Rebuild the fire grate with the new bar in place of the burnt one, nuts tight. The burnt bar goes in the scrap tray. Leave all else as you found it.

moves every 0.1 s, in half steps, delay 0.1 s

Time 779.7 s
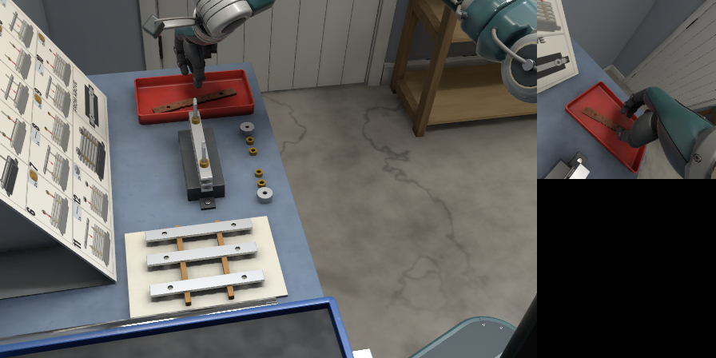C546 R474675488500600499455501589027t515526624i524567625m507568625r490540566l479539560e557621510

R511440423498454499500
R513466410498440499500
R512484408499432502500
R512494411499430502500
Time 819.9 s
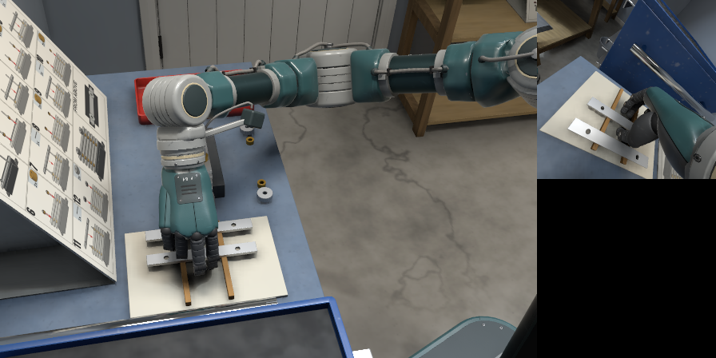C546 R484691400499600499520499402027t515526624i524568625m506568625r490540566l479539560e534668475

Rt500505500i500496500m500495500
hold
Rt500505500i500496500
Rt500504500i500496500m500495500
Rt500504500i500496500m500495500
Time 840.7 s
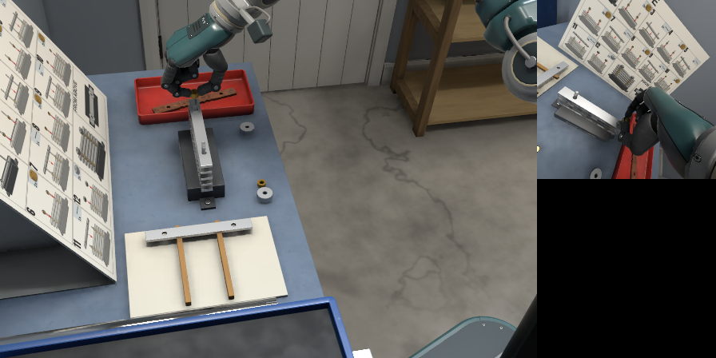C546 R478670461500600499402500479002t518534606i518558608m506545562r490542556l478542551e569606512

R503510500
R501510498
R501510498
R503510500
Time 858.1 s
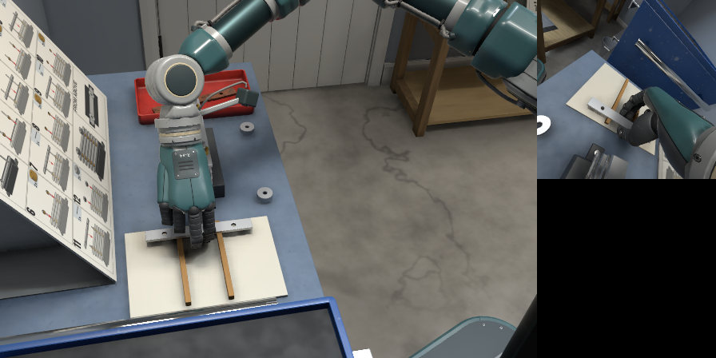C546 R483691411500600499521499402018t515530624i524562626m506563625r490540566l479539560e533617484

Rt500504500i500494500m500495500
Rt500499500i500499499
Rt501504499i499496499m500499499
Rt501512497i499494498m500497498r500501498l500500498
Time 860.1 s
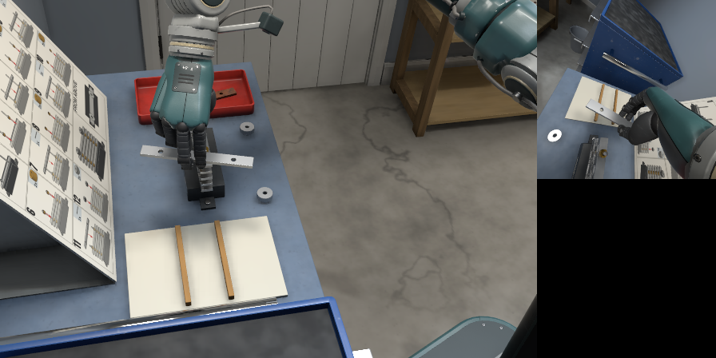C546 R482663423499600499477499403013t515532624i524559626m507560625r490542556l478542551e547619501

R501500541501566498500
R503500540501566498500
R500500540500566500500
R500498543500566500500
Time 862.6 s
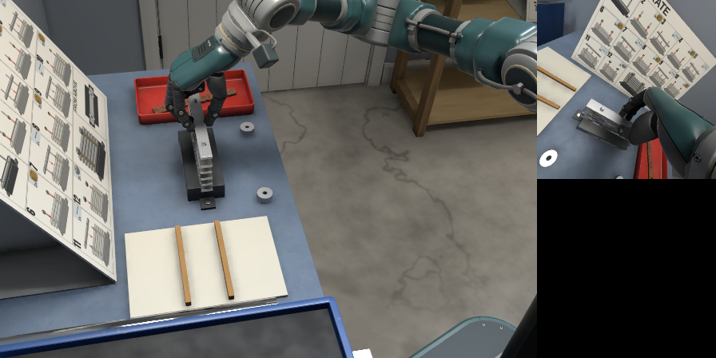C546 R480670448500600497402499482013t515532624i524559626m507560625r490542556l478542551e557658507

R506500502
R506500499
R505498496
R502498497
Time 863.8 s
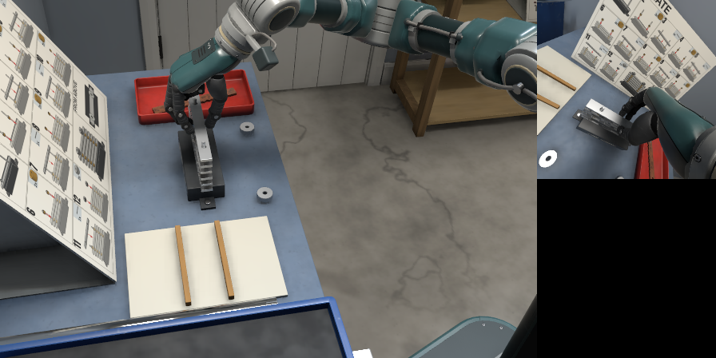C546 R480671448499600497402499482017t515529625i524561626m507562625r490542556l478542551e557658507

Rt500495500i500506500m500505500r500500501l500500501
Rt500495500i500507500m500506500r500500503l500499503
Rt500497500i500506499m500504500r500499504
Rt501500500i500502499r500499507l501498506
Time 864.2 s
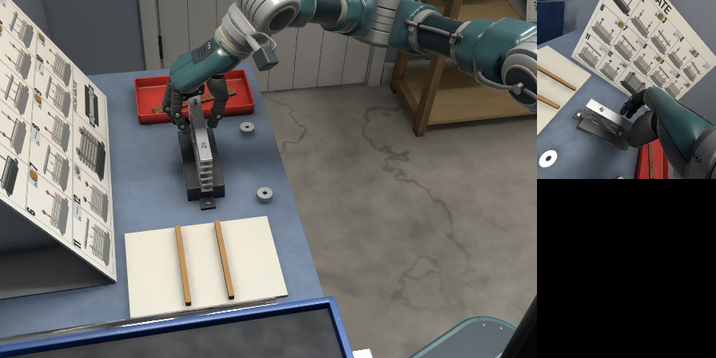C546 R480671448500600497402499482028t515525625i524568626m507568625r490541559l478541553e557658507

Rt500501500l500500503
Rr500500504l500500503
Rr500500502l500500502
Rr500500502
hold
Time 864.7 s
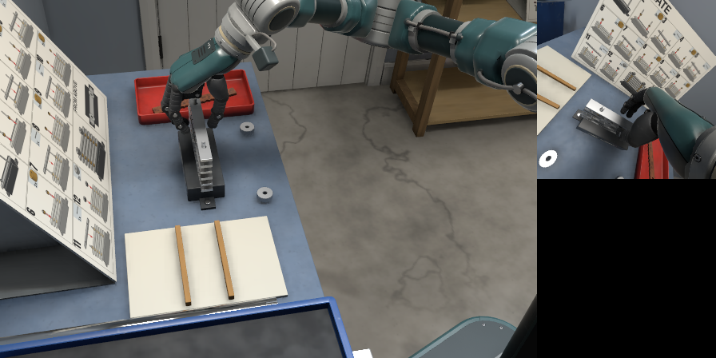C546 R480671448500600497402499482027t515526625i524568625m507568625r490540566l478540559e557658507

Rl501500501
hold
R503496500
R503476500l500499501
R504454498t500498500i500502500m500502500
R525452487t500495500i500505500m500505500
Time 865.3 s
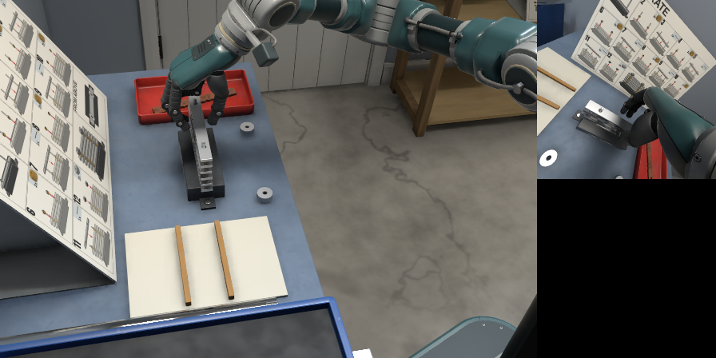C546 R480667448500600497402499482028t515525625i524568625m507568625r490541566l479539560e556656507

R550466470e499494502
R577482455502498501500e506502505
R594494446503496500500e506510502
R595516447503496500500e510522500
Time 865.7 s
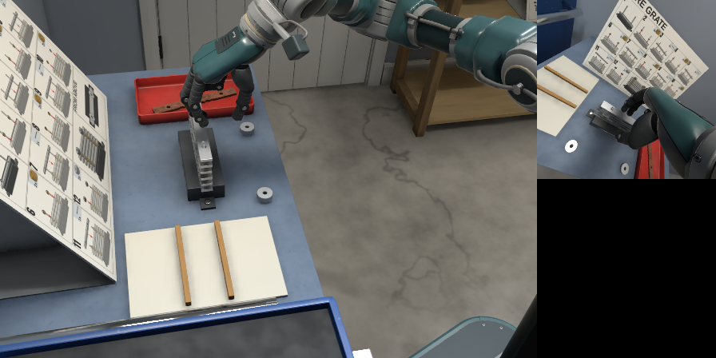C546 R494663440499600498402499481037t515521625i524573625m507573626r490541566l479539560e556655507

R583540453503496500500
R560574467
R534596481
R516590492
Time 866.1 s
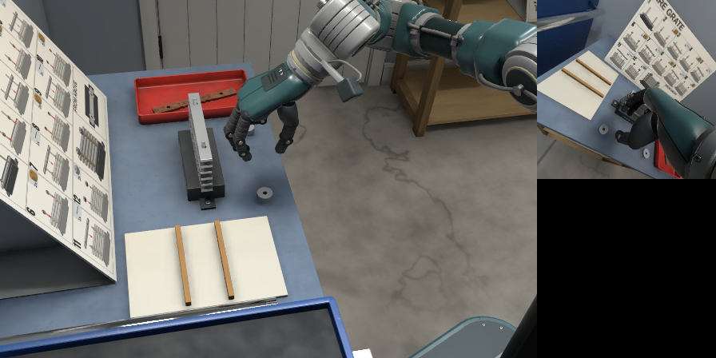C546 R507676433499600500402499479037t515521625i524573625m507573626r490541566l479539560e561664507

R507568498
R503546500
R503532500
R503516500
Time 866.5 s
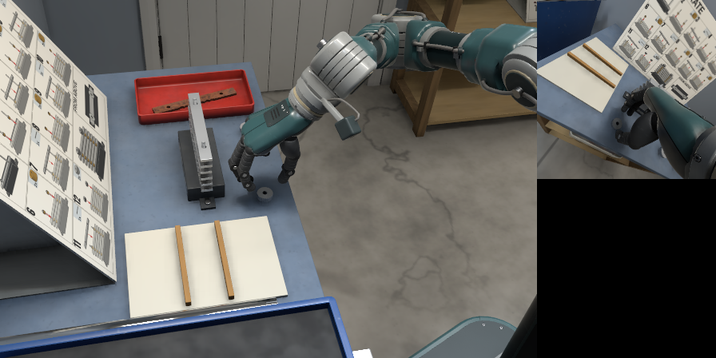C546 R507687433499600499402499479037t515521625i524573625m507573626r490541566l479539560e567671507

R501506498
hold
hold
R503510500
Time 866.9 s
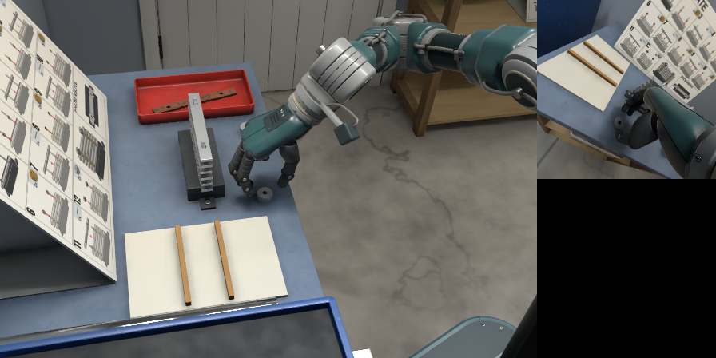C546 R507688433499600499402499479037t515521625i524573625m507573626r490541566l479539560e567671507

R501522498e512506504
R501524498
R501516498
R504510498
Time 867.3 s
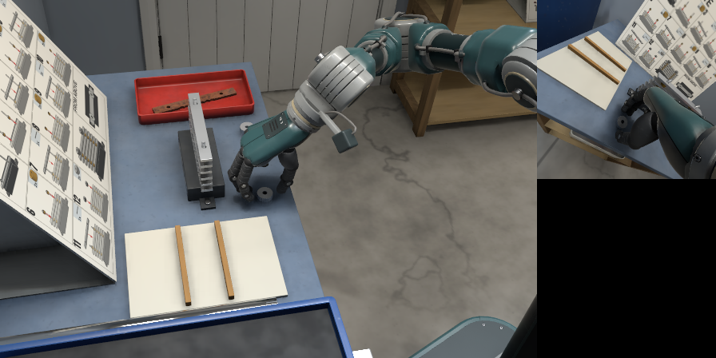C546 R507693433499600499402499479037t515521625i524573625m507573626r490541566l479539560e569672507

hold
hold
Rt500505500i500497500m500497500
Rt500507500i500495500m500494500
Rt500507500
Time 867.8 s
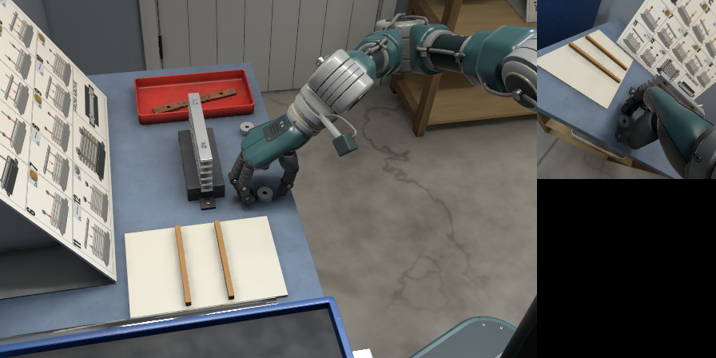C546 R507693432499600499402499479034t515523625i524571625m507571626r490541566l479539560e569672507

Rt500506500i500495500m500494500
Rt500505500i500495500m500494500
Rt500505500i500495500m500494500
Rt500500499i500495500m500499500
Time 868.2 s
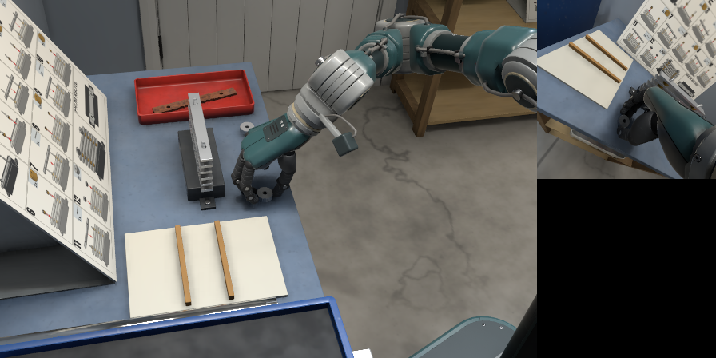C546 R507693432499600499402499479021t515529625i524565625m507565626r490541566l479539560e569672507

Rt500500499i500495500
Rt500506498i500499499m499496498
Rt501513497i499497499m499493498r500500498l500501498
Rt501514497r500500497l501500497
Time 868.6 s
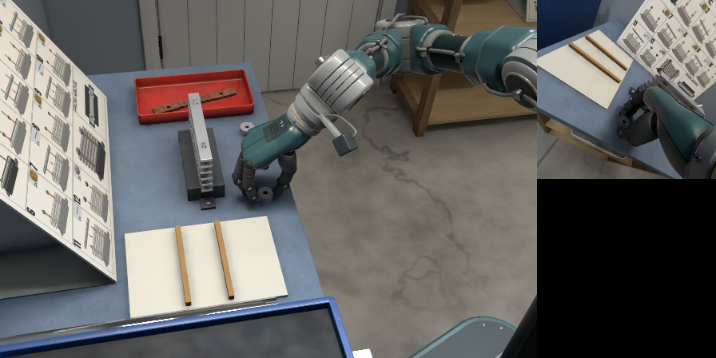C546 R507693432499600499402499479019t515529624i524563625m506563626r490541566l479539560e569672507

Rt501514497i499495499m500493498l501501497
Ri499494498r500500497l501501497
Rm500492497r500500497
Rl500500498
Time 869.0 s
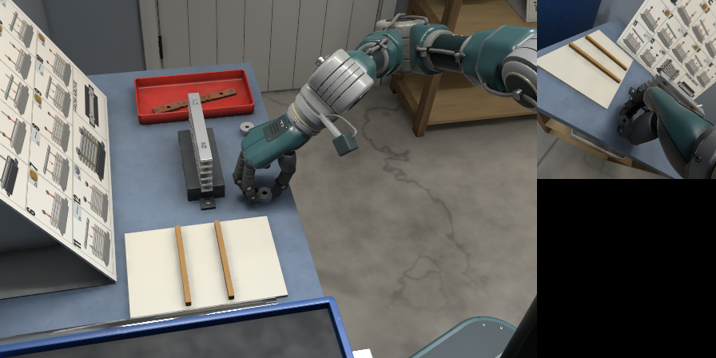C546 R507693432499600499402499479017t515531625i524563625m506563626r490541562l479540556e569672507

Rr500500497l500500498
hold
R501496498r500501497l500501498
R501478498
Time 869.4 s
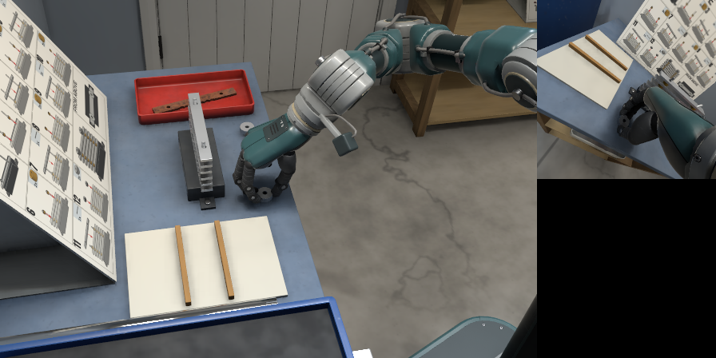C546 R507693432499600499402499479017t515531625i524563625m506563626r490541559l479540553e569672507

R501458498r500501498l500501498
R501436498
R500418500
R496404499r499501499l500501499
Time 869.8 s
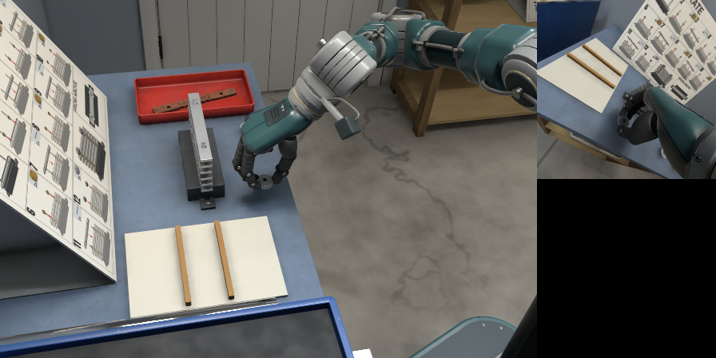C546 R507681433499600499402499479017t515531625i524563625m506563626r490541557l478541552e563667507

R484400501
R462412504e462424504
R438434506
R420464507
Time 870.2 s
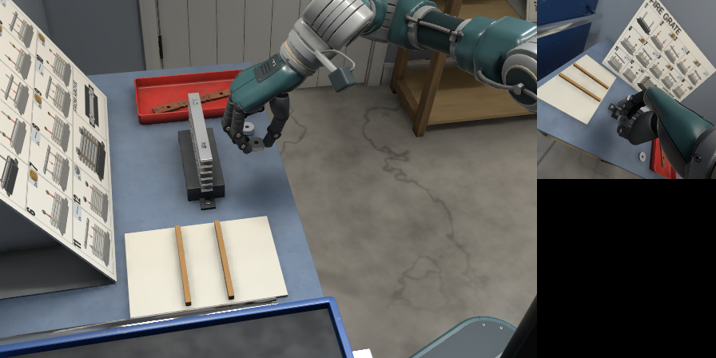C546 R499664433499600500402499479017t515531625i524563625m506563626r490542556l478542551e555651507

R413488509t501514496r500501499
R428506508t501516495i499493498m500491496
R452512507t501517495m500490496
R480510503t501518494
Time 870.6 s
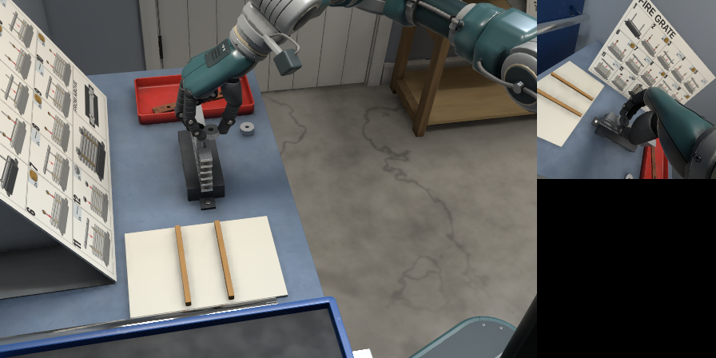C546 R484663435500600500402500479017t515531625i524563625m506563626r490543556l478542551e552639507

Ri499492497
R501500498
R501500498
hold
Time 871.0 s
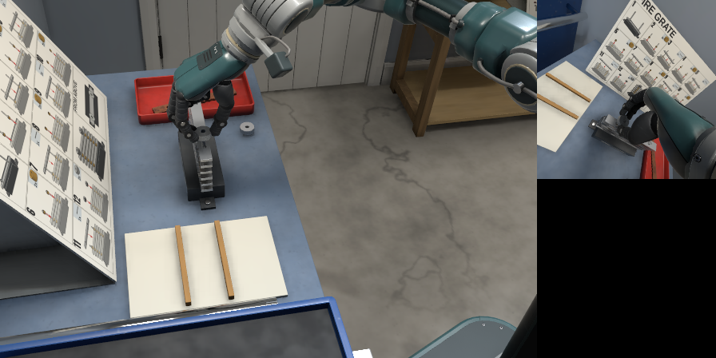C546 R483664435500600500402499479016t515531624i524562625m507563626r490543556l478542551e552639507

hold
R504500498
R504502498
R503506500
R503510500
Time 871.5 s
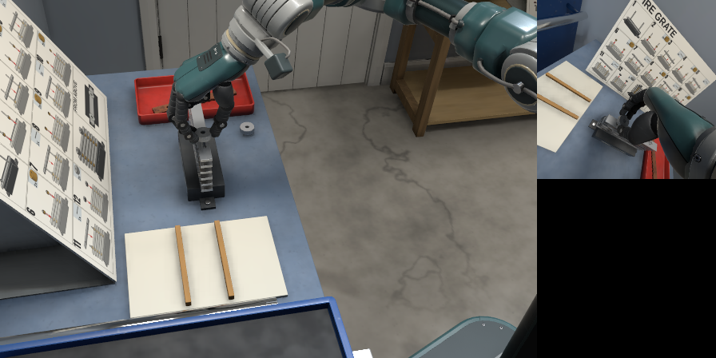C546 R483665435499600500402499479016t515531624i524562625m507563626r490543556l478542551e552640507

R503512500
R503508500
R503504500
R504502498
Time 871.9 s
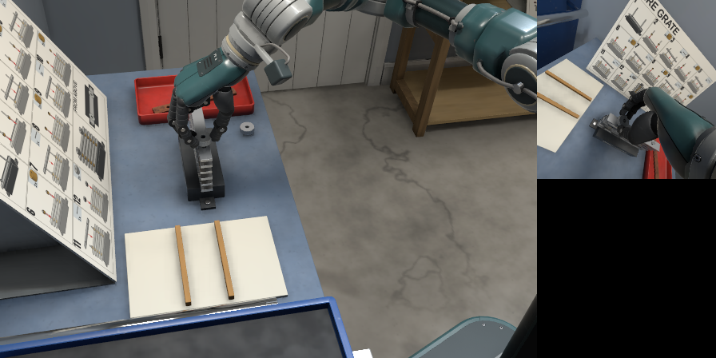C546 R483667435499600500402499479016t515531624i524562625m507563626r490543556l478542551e553642507

hold
R503500500t500511497i499496499m500494497
Rt500502500i500499500m500499500
Rt500499500i500501500m500501500
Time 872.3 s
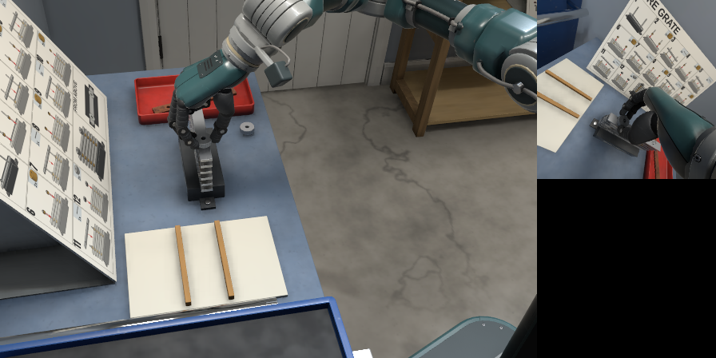C546 R483668435499600499402499479017t515531625i524563625m507563626r490543556l478542551e553642507

Rt500498500i500501500m500501500
Rt500498500i500502500m500502500
Rt500498500i500502500m500502500
Rt500494500i500507500m500507500r500498502l500499502
Rm500505499r500499504
Ri499504500r501497505l501498505
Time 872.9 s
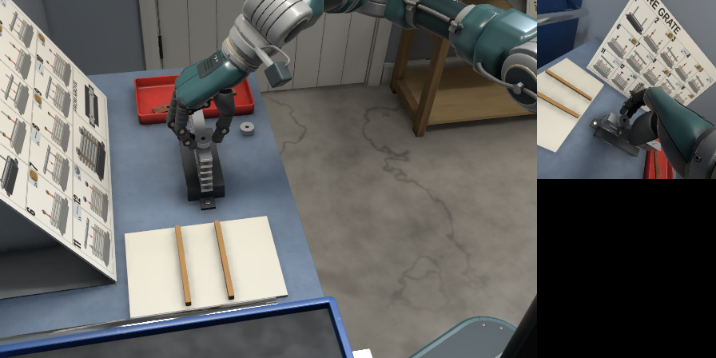C546 R483668435499600500402499479028t515526625i525569625m507569626r490542557l478542552e553642507

Ri499500500r500499506l501497504
Rl501498505
Rr500500504l500499504
hold
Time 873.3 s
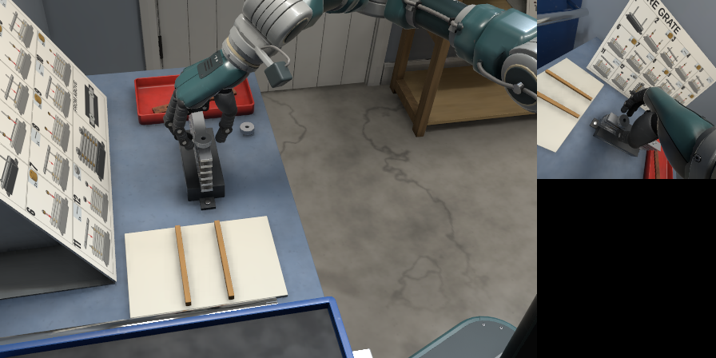C546 R483668435499600500402499479032t515523625i524570625m507571625r490540563l479539557e553642507

Rr500500502
hold
R507498500r500500501
R520500503
R526502512
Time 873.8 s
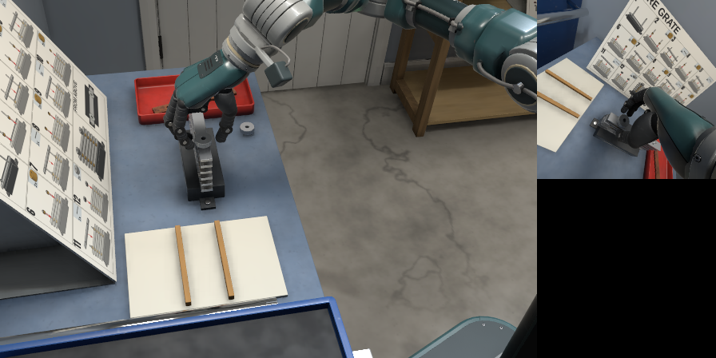C546 R484668435499600500402499479032t515523625i524570625m507571625r490540566l478539559e553645507

R513502532500498500500
R491502541m499497500
R459502524i498492499
R447498490i499492499m500499500
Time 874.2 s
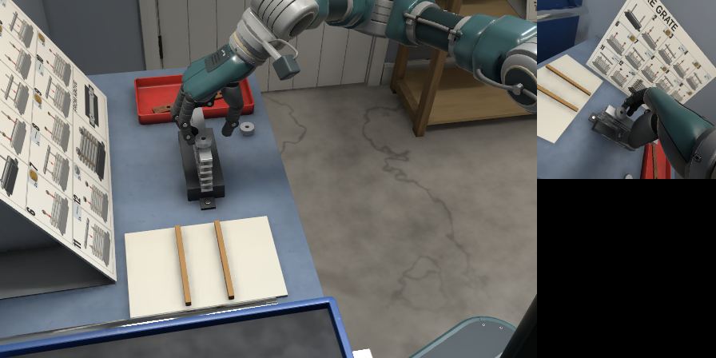C546 R484668441499600499402499478034t515523625i524572625m506571625r490540566l478539559e555651507

R469496461i500499500
R498496446
R511496438500502503500e486400489
R524496445t508504500i500501500e492436491
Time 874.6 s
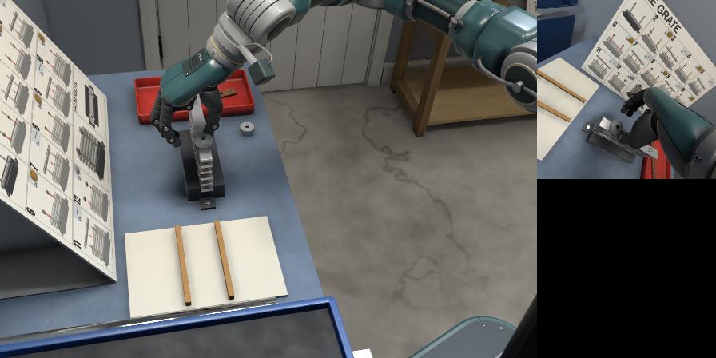C546 R479668435500600500402500479038t506517624i524570625m507570625r490540566l478539559e551629506

R549498469t512511499
R557500508t505507499
R534500538t500501500
R505500554498500499500
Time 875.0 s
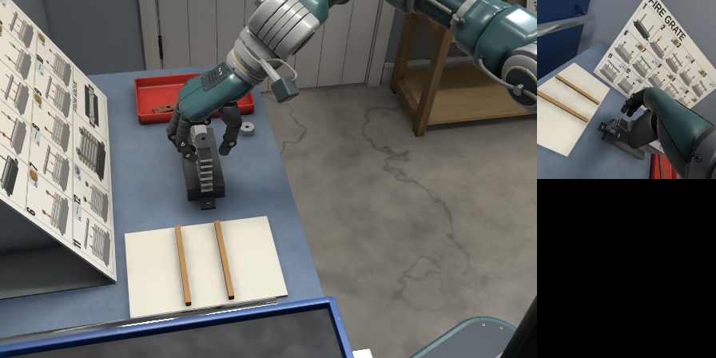C546 R487668431499600500402498479031t517524624i524570625m507571625r490540566l478539559e552643507

R493504562
R485504554501500498500m498492498
R459502524m499495499
R447498490i499494500m500499500
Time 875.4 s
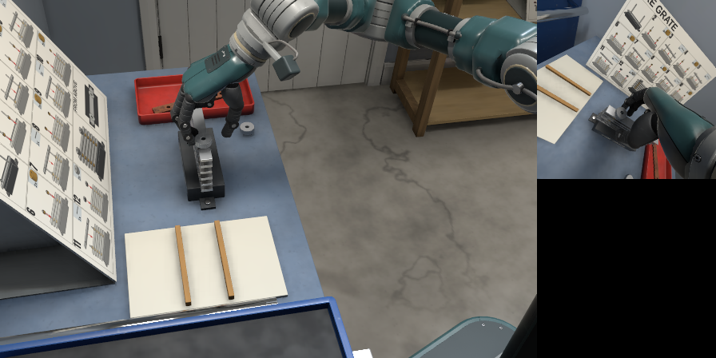C546 R484668441499600499402499478033t515523625i524572625m506570625r490540566l478539559e555652507

R469496461i500499500m500501500
R497496448
R512496441
R525498447t509504500
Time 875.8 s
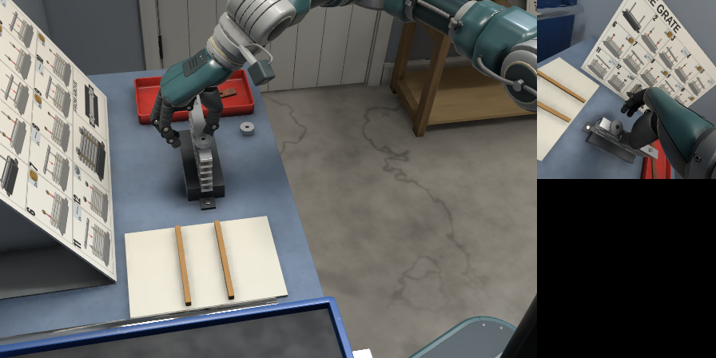C546 R479668435500600500402500479038t506518624i524570625m506570625r490540566l478539559e551628506

R550498470t513510500
R556500505t506507499e512648514
R533502535t500501500
R505502554
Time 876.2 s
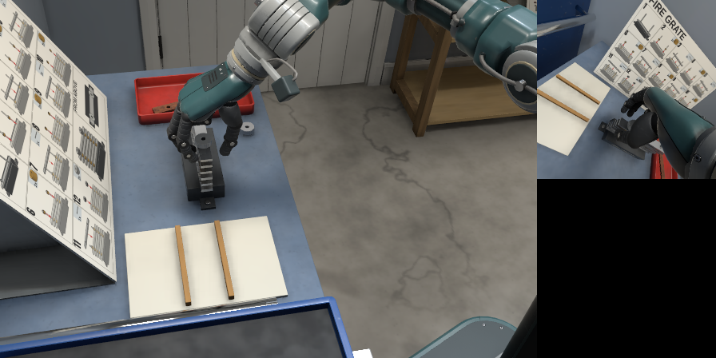C546 R487668430499600499402499478031t518524624i524570625m506571625r490540566l478539559e552646506

R493502562t498499500
R485502554m499492499
R459502524m500495499
R447500490i499493499m500499500
